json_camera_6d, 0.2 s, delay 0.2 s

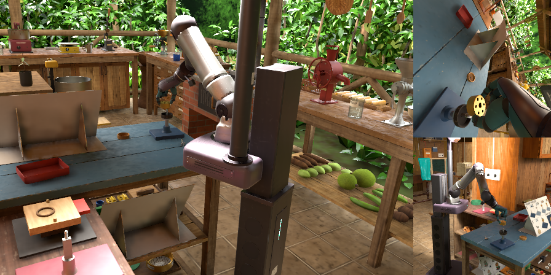R -199 -171 1767, -18 73 66, -95 6 -32, 27, tips 15 17 124, 15 74 125, 6 43 65, -10 41 57, -21 41 52. Base. Camera 626, 5 -94 -34
{"arm": {"position": [-0.199, -0.171, 1.767], "rotation": [0.275, 0.683, -0.677, -0.945, 0.063, -0.320], "gripper": 0.027, "thumb": [0.015, 0.017, 0.124], "index": [0.015, 0.074, 0.125], "middle": [0.006, 0.043, 0.065], "ring": [-0.010, 0.041, 0.057], "little": [-0.021, 0.041, 0.052]}, "base": [0.000, 0.000, 0.000]}

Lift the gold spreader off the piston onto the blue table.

{"arm": {"position": [-0.219, -0.090, 1.701], "rotation": [0.352, 0.675, -0.649, -0.913, 0.095, -0.396], "gripper": 0.012, "thumb": [0.016, 0.040, 0.119], "index": [0.017, 0.053, 0.120], "middle": [0.006, 0.045, 0.063], "ring": [-0.010, 0.041, 0.057], "little": [-0.021, 0.042, 0.051]}, "base": [0.000, 0.000, 0.000]}
